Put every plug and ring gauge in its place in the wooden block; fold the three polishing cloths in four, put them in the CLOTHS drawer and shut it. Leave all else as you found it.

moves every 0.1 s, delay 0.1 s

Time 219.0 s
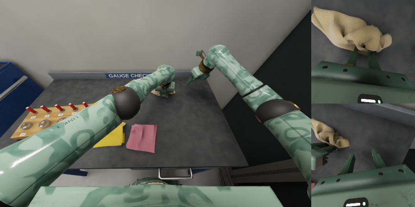C552 R557607374481593533587500550049e595571291 L514631368504597524599500486028e478559294 E500552

L499502500500500500490
hold
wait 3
L499501500500500500494
hold
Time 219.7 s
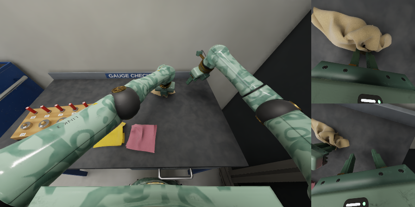C552 R557607374481593533587500550049e595570291 L514631368504597524599500485019e478559294 E500552

hold
L499501499500499501494
hold
L499501500500500500500
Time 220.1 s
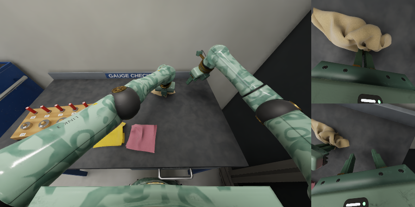C552 R557607374481593533587500550049e595570291 L514631368503597525599500486007e478559293 E500552

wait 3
L499502499
hold
hold
Le496504501
hold
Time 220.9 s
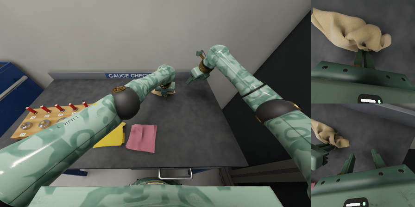C552 R557607374481593533587500550049e595570291 L515631368504597525599500485007e478560294 E500552

Le496506500
hold
hold
hold
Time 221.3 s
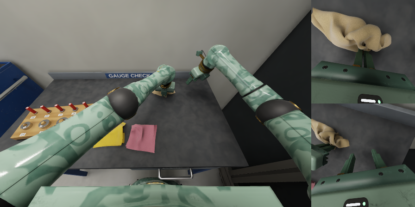C552 R557607374481593533587500550049e595570291 L515631368504597525599500485007e477561294 E500552

hold
hold
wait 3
Le503497500
hold
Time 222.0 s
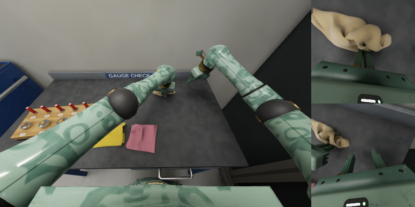C552 R557607374481593533587500550049e595570291 L515631368504597525599500485007e477561294 E500552

hold
hold
L498501500
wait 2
R498501499499499499497 L499497499e488508504
R496504498498498498491 L498491498e476515508
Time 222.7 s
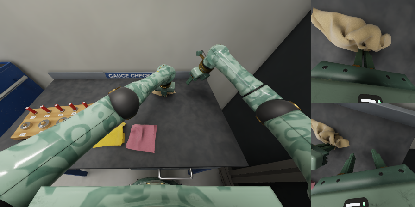C552 R557607374482593532587500550049e594570291 L514631368504597524599500485006e475561295 E500552

R493505497497497498500 L495487496500501500495
R492506496496496498494 L493487493500502500500
R492507496496495497500 L492488492501505500500
R493508496496496497500 L490490492501507499500
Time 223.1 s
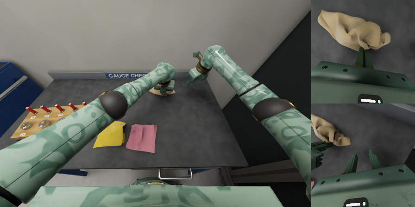C552 R554610373483595527584500554034e591570293 L512626366504597525599500483002e462569297 E500552

R493508496497496498500 L488492491501508499500
R493507497498496499497 L487492490501508499500
R493507497499497499500 L486493490501508500500
R493508497499497499500 L484495489502508500500
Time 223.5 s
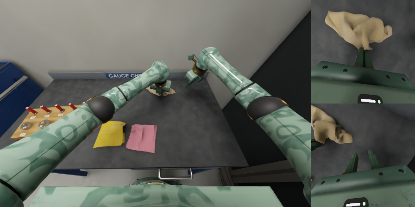C552 R551614372484596522581500559032e589570294 L508623363508596527596500473002e452574297 E500552

R493508497499497499500 L482496489502508499500
R494508497499497499500 L481497489501508499500
R495506498499497500500 L485497490501507500500
R497504499500498500500 L489499493500505500500
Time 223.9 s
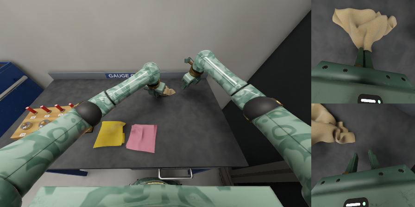C552 R548617371485597519578500562031e586572294 L500621358512595528592500461002e440579296 E500552

L494499496
R500500499
hold
hold
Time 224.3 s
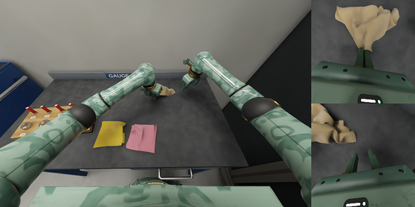C552 R547619370484597519577500564031e586572294 L497621356513595528590500457002e436580295 E500552

R499499499500500500497
R494500499
R488501498499501499500
R483502498498502499500
R480503498499502499500
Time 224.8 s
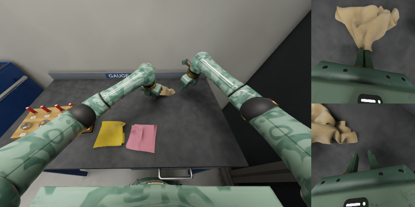C552 R544619370485597518578500563028e582572296 L497621356513595528590500457002e436580295 E500552

R482506498499502499500
R483507499499501499497
R484508501499501499500
R486509501499502499500
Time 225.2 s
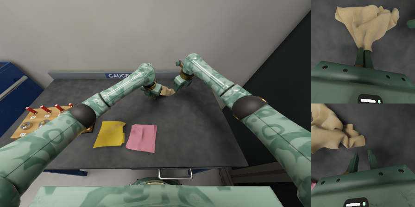C552 R537621370487598517579500561026e577572297 L497621356513595528590500457002e436580295 E500552

R488511502499502499500
R490511503
R493510503
R495508502
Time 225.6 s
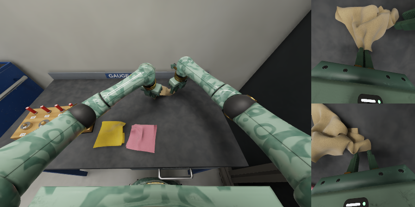C552 R531627371488598515580500560025e569572298 L497621356513595528590500457002e436580295 E500552

hold
hold
hold
hold
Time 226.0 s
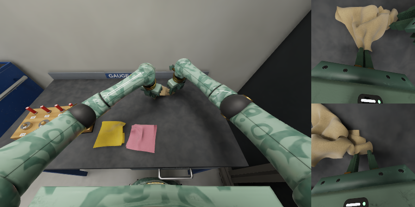C552 R530629371488598515580500560025e568573298 L497621356513595528590500457002e436580295 E500552

R500501501
R500502503
R499503504
R499504503
R499505502
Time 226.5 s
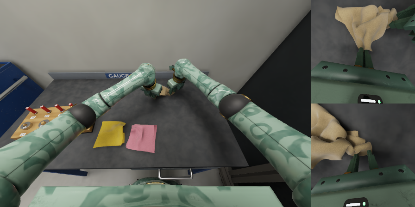C552 R530630373488598515580500560025e566572299 L497621356513595528590500457002e436580295 E500552

R500506501
R500505501
R499503500
hold
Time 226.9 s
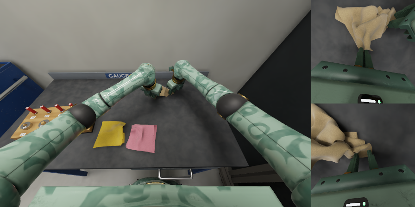C552 R530632374488598515580500560025e565572299 L497621356513595528590500457002e436580295 E500552

hold
R500502500500500500492
L500500500
hold
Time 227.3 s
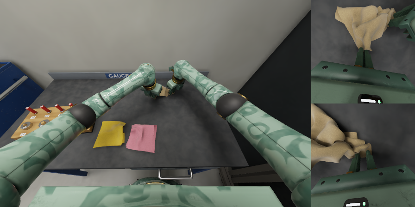C552 R530632374489598516580500560018e564572299 L497621356513595528590500457002e436580295 E500552

R499502500500500500493
hold
R499502499
R499502499500500500496
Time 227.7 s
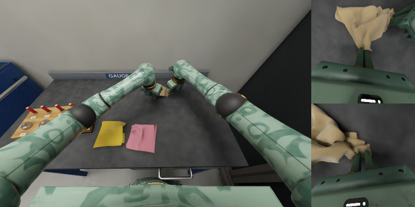C552 R530632374489598516580500560012e564572299 L497621356513595528590500457002e436580295 E500552

hold
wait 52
R500500500
R500497500
R500495499
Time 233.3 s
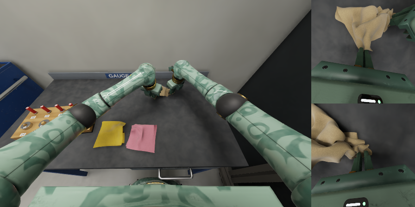C552 R530632374489598515580500560007e564571299 L497621356513595528590500457002e436580295 E500552

R500494499500500500495
hold
hold
hold
